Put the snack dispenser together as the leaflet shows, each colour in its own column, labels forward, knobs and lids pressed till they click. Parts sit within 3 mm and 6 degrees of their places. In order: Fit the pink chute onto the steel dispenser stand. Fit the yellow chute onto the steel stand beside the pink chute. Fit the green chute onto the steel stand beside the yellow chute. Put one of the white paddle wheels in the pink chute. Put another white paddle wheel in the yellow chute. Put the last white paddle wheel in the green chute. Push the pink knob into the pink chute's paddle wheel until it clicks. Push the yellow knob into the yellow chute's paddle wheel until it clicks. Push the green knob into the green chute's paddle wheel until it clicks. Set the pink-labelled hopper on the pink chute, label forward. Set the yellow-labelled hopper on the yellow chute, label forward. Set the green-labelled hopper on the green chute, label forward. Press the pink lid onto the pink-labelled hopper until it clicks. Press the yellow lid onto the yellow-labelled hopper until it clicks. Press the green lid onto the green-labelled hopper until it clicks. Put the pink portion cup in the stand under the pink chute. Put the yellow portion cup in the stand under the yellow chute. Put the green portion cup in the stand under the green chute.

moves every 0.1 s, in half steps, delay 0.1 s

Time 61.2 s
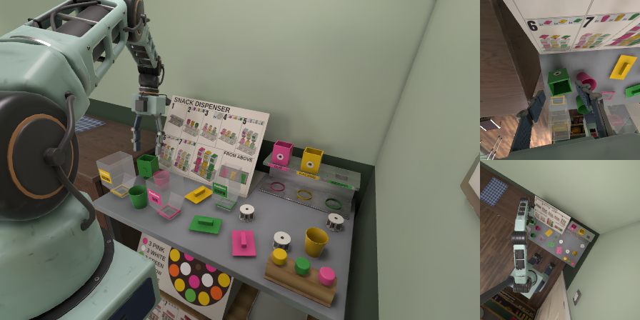C528 R421593442493597475597500474074e442494380

hold
R498512496
R499524492500502498500
R499538488
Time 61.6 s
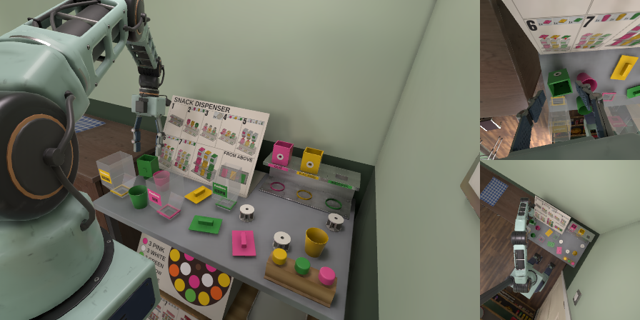C528 R420596441493597475596500474074e441494380

R499546490
R499538492
R498520498
R500508500
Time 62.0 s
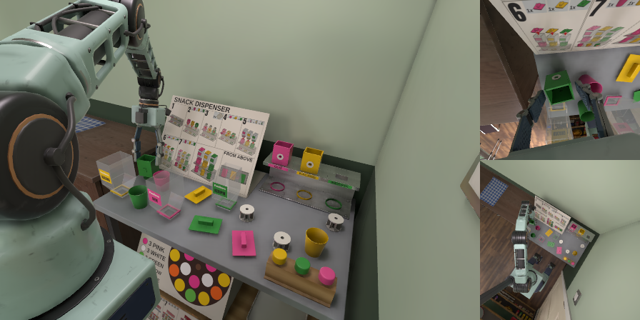C528 R420603440493597475596500473074e441496381

hold
R500500500
hold
R500500500500502500460
R500500500500502500460
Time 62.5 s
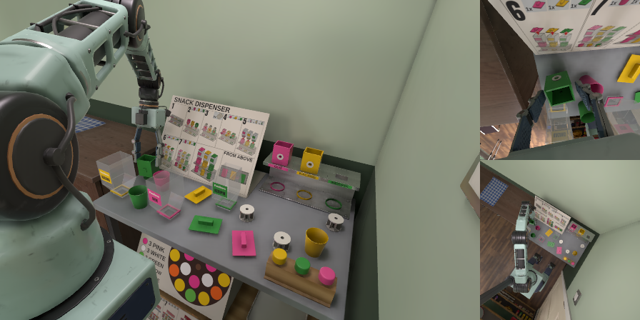C528 R420603440493597475596500472068e441496381

R500500500500500500460
R500500500500500500460
R500500500500500500490
R500500500500500500490
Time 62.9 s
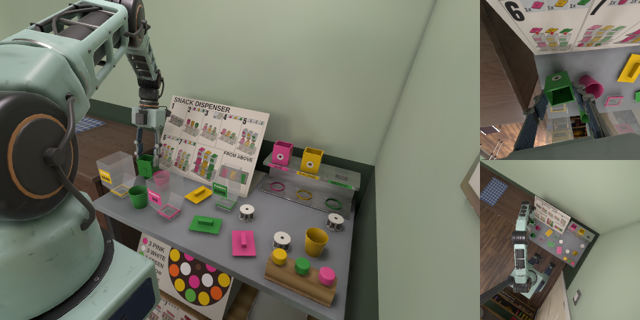C528 R420603440493597475596500472055e441496381

R500496500500500500490
R500472500502504500500
R502444500502510500500
R512414497500524498500
R527396495500538496500
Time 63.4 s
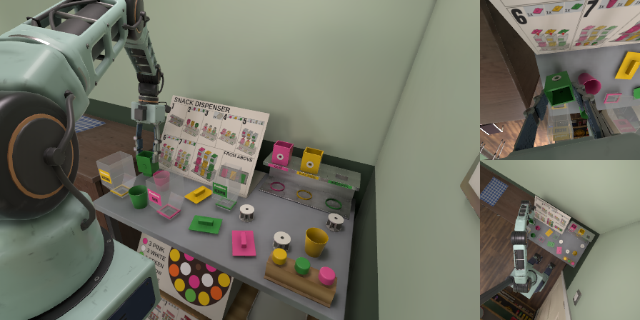C528 R421595440492597477594500467055e442488377

R551394492503552494500
R576400486503560494500
R595422482503564494500
R609440480503566494500
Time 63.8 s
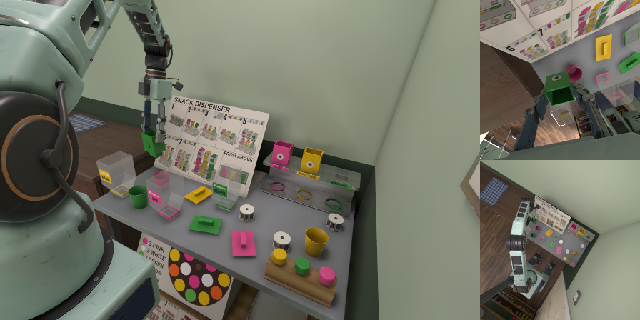C528 R433573437488598484574498433055e449470367

R617458477503564494500
R623470477503564492500
R621478477501560494500
R623480477503560494500
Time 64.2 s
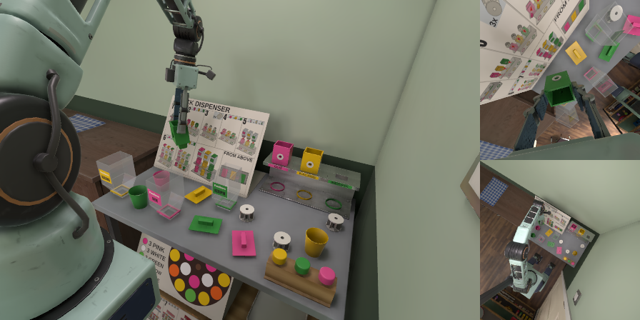C528 R459565433486599492533497406055e457461358

R626482474503560494500
R628480474502562496500
R623482475502560498500
R625482476504562498500
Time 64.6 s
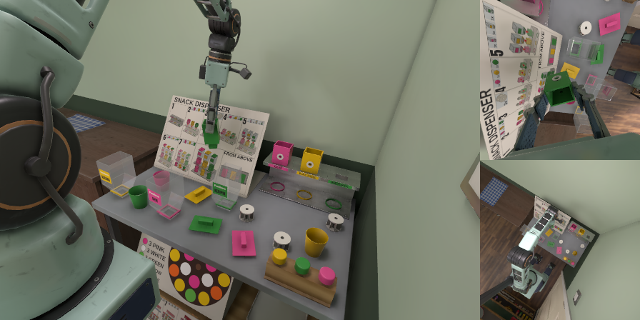C528 R486561428487599500488498401055e465458353

R625482476504560496500
R625480476504560496500
R623482477504560498500
R627482476504562498500
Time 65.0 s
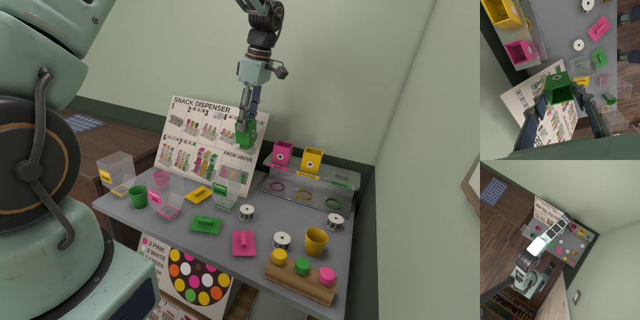C528 R513557423490599508445501416055e473458351

R623482475504560498500
R623482475504562498500
R625484476506562499500
R625484476508560501500
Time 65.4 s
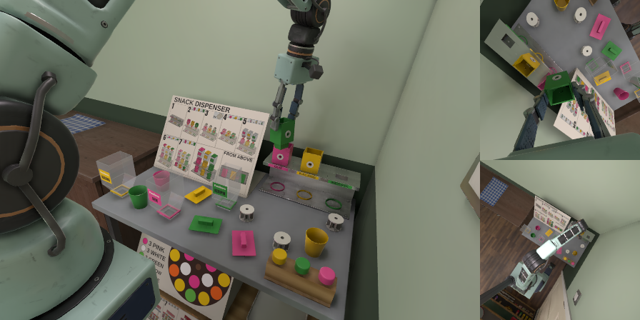C528 R543553418496599516411503455055e482463351

R625490476508562501500
R623500475510566501500
R615520478510566501500
R605540479510566501500
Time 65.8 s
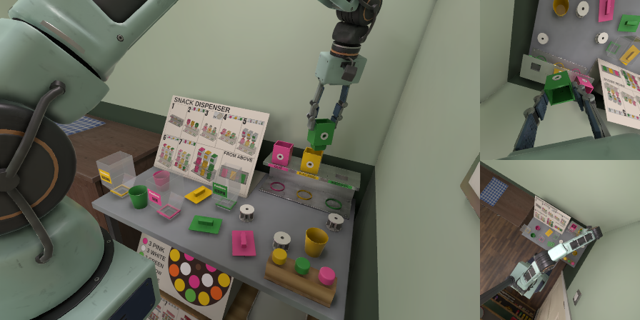C528 R567552413502598521400502497055e495473351

R580566485508560499500
R555580490506554499500
R529574495504538498500
R512556497502522498500
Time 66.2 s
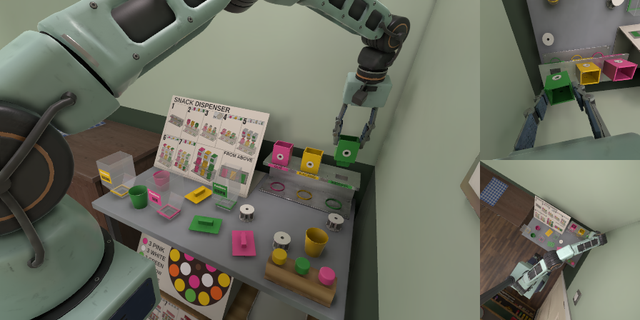C528 R583567410510597524408500539055e501481353

R502528500502510498500
hold
hold
R498500500
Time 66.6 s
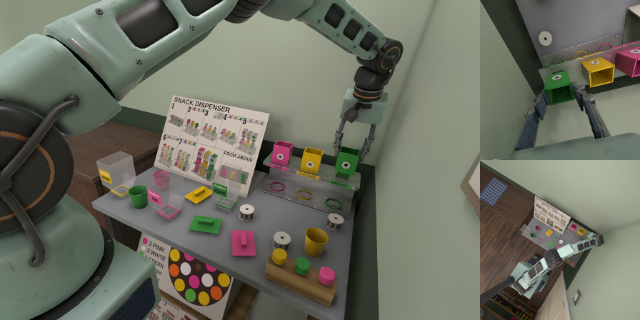C528 R584572410512596524411500545055e500482354

hold
R500502502500500502500
R500504504
R500506504500498502500
R500504504500498502500
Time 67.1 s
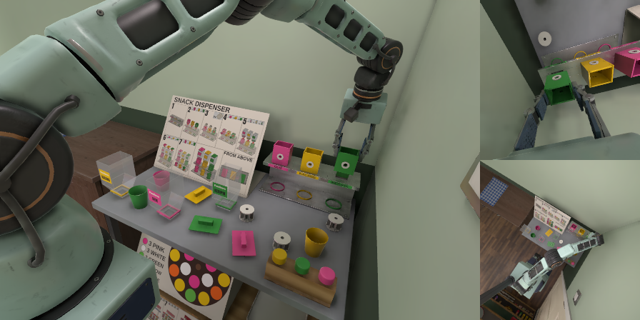C528 R584573411511596524411499545055e501483354

R500506502
R500508500
R500510500
R500510500
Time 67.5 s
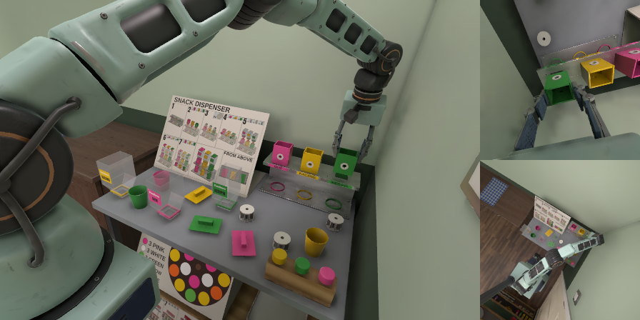C528 R584574411510597524410499544055e502485355

R500510500
R498510500
R498510502
R498512502500500502500
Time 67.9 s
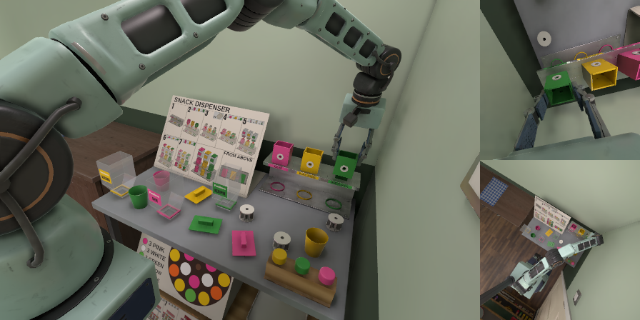C528 R584576411511597524410499544055e502485355

R498510502500500502500
R498510502
R498510502
R498510502
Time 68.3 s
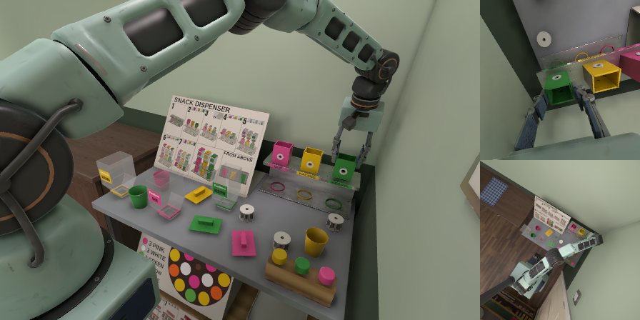C528 R584578411511597523410499544055e502486355

R498510502
R498510502
hold
hold
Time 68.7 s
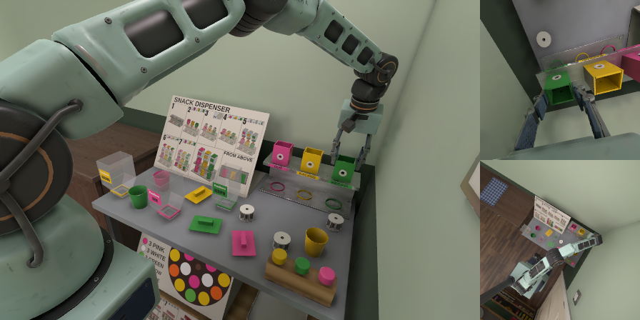C528 R584580411510597523410499544055e502487356

R500500500500500500500
hold
hold
hold
R500502500500500500515
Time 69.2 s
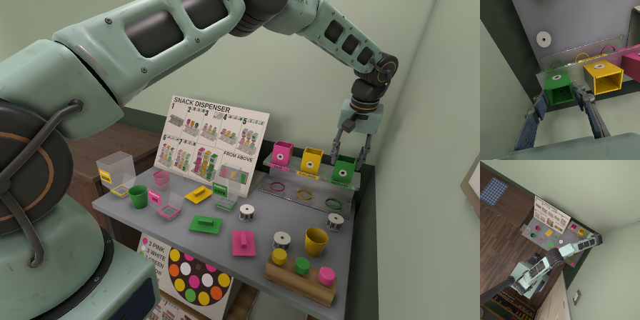C528 R584580411511597523410499544055e502487356

hold
hold
hold
hold
